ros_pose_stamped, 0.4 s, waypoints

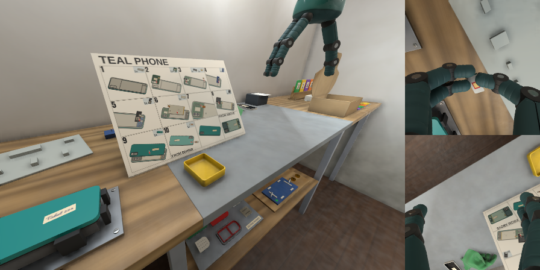R 510 -282 231, 0 0 -100, 0 100 0, 126, tips 0 -75 146, 12 74 147, -12 74 147. L 394 467 81, 1 0 -100, 99 17 1, 2, tips 0 12 129, 12 -5 130, -12 -10 131. Base. Camera 199 -12 227, 90 -12 -43, -13 -99 0
right_pose: {position: {x: 0.5097, y: -0.2817, z: 0.2314}, orientation: {x: 0.000, y: 1.000, z: 0.000, w: 0.000}}
right_gripper: {position: 0.1261}
right_thumb: {thumb_x: 0.0000, thumb_y: -0.0749, thumb_z: 0.1456}
right_index: {index_x: 0.0115, index_y: 0.0736, index_z: 0.1467}
right_middle: {middle_x: -0.0115, middle_y: 0.0736, middle_z: 0.1467}
left_pose: {position: {x: 0.3940, y: 0.4674, z: 0.0812}, orientation: {x: 0.645, y: 0.765, z: 0.002, w: 0.002}}
left_gripper: {position: 0.0023}
left_thumb: {thumb_x: 0.0000, thumb_y: 0.0121, thumb_z: 0.1292}
left_index: {index_x: 0.0115, index_y: -0.0050, index_z: 0.1296}
left_middle: {middle_x: -0.0115, middle_y: -0.0095, middle_z: 0.1312}
base: {forward: 0.0000, left: 0.0000, turn_left: 0.000}

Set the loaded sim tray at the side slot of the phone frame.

right_pose: {position: {x: 0.5096, y: -0.2817, z: 0.2317}, orientation: {x: 0.000, y: 1.000, z: 0.000, w: 0.001}}
left_pose: {position: {x: 0.3551, y: 0.3812, z: 0.0803}, orientation: {x: 0.675, y: 0.738, z: 0.001, w: 0.003}}
left_gripper: {position: 0.0000}
left_thumb: {thumb_x: 0.0000, thumb_y: 0.0099, thumb_z: 0.1273}
left_index: {index_x: 0.0115, index_y: -0.0051, index_z: 0.1293}
left_middle: {middle_x: -0.0115, middle_y: -0.0059, middle_z: 0.1296}
base: {forward: 0.0000, left: 0.0001, turn_left: 0.000}
